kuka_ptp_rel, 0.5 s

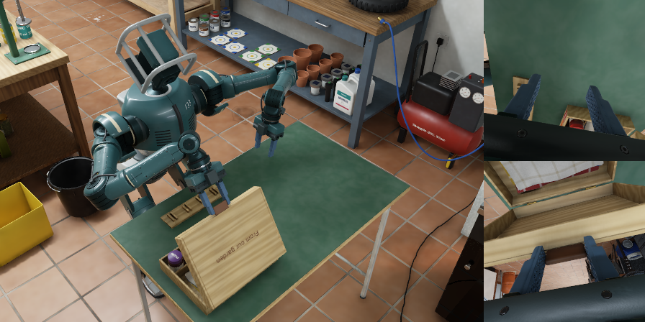R joints 98 37 -67 99 -110 99 57, 550 -162 288, 56 1 -83, 0 100 1, 50. L joints 104 64 -85 122 -70 91 -29, 364 216 181, 0 -21 -98, 100 2 0, 59. Torso joints 266. Base. Camera 1342 -797 1333, -56 51 -65, 68 73 0

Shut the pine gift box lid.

R: PTP_REL {A1 -0.66, A2 1.12, A3 0.33, A4 2.65, A5 0.72, A6 0.46, A7 1.58}
R: GRIP(47.1)
